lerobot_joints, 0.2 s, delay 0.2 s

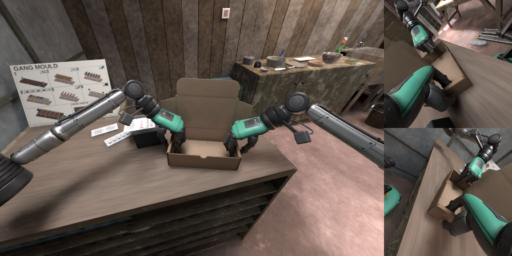R joints 65 48 -54 99 100 -72 -49, 485 -105 52, 3 9 -100, 1 100 9, 11, tips 15 33 123, 24 59 126, 7 60 125, -10 43 56, -22 42 50. L joints 68 45 -55 97 96 -79 -45, 488 111 60, 0 2 -100, -1 100 2, 11, tips 17 -25 123, 25 -51 126, 7 -51 124, -10 -43 56, -22 -42 51. Torso joints 239. Base. Head 6 32. Camera 147 9 422, 77 8 -63, 10 -100 -1
{"right_j1.pos": 64.6, "right_j2.pos": 48.2, "right_j3.pos": -54.4, "right_j4.pos": 99.5, "right_j5.pos": 100.1, "right_j6.pos": -72.4, "right_j7.pos": -49.1, "right_grip.pos": 12, "right_thumb_x.pos": 14.8, "right_thumb_y.pos": 33.4, "right_thumb_z.pos": 123.2, "right_index_x.pos": 24.4, "right_index_y.pos": 59.2, "right_index_z.pos": 126.4, "right_middle_x.pos": 7.0, "right_middle_y.pos": 60.0, "right_middle_z.pos": 125.0, "right_ring_x.pos": -9.9, "right_ring_y.pos": 43.3, "right_ring_z.pos": 55.6, "right_little_x.pos": -21.9, "right_little_y.pos": 41.6, "right_little_z.pos": 50.5, "left_j1.pos": 68.3, "left_j2.pos": 45.2, "left_j3.pos": -55.3, "left_j4.pos": 97.4, "left_j5.pos": 96.4, "left_j6.pos": -79.2, "left_j7.pos": -45.0, "left_grip.pos": 12, "left_thumb_x.pos": 17.1, "left_thumb_y.pos": -25.0, "left_thumb_z.pos": 122.9, "left_index_x.pos": 25.2, "left_index_y.pos": -51.1, "left_index_z.pos": 125.8, "left_middle_x.pos": 6.6, "left_middle_y.pos": -51.1, "left_middle_z.pos": 124.4, "left_ring_x.pos": -10.1, "left_ring_y.pos": -42.7, "left_ring_z.pos": 56.0, "left_little_x.pos": -21.8, "left_little_y.pos": -42.1, "left_little_z.pos": 50.6, "t1.pos": 239.2, "forward.pos": 0.0, "left.pos": 0.0, "turn_left.pos": 0.0, "pan.pos": 5.7, "tilt.pos": 31.6}

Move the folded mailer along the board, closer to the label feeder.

{"right_j1.pos": 71.7, "right_j2.pos": 45.6, "right_j3.pos": -55.3, "right_j4.pos": 98.5, "right_j5.pos": 98.4, "right_j6.pos": -80.8, "right_j7.pos": -42.8, "right_grip.pos": 34, "right_thumb_x.pos": 14.8, "right_thumb_y.pos": 24.6, "right_thumb_z.pos": 123.9, "right_index_x.pos": 23.4, "right_index_y.pos": 74.3, "right_index_z.pos": 124.1, "right_middle_x.pos": 5.8, "right_middle_y.pos": 71.5, "right_middle_z.pos": 125.0, "right_ring_x.pos": -9.8, "right_ring_y.pos": 41.3, "right_ring_z.pos": 60.7, "right_little_x.pos": -21.8, "right_little_y.pos": 39.1, "right_little_z.pos": 54.7, "left_j1.pos": 70.0, "left_j2.pos": 51.3, "left_j3.pos": -50.0, "left_j4.pos": 100.6, "left_j5.pos": 100.3, "left_j6.pos": -81.8, "left_j7.pos": -40.4, "left_grip.pos": 63, "left_thumb_x.pos": 15.8, "left_thumb_y.pos": -4.6, "left_thumb_z.pos": 124.4, "left_index_x.pos": 22.2, "left_index_y.pos": -87.3, "left_index_z.pos": 122.9, "left_middle_x.pos": 6.6, "left_middle_y.pos": -78.3, "left_middle_z.pos": 124.4, "left_ring_x.pos": -10.0, "left_ring_y.pos": -40.3, "left_ring_z.pos": 62.2, "left_little_x.pos": -22.1, "left_little_y.pos": -40.2, "left_little_z.pos": 54.4, "t1.pos": 239.5, "forward.pos": 0.0, "left.pos": 0.0, "turn_left.pos": 0.0, "pan.pos": 5.6, "tilt.pos": 31.6}
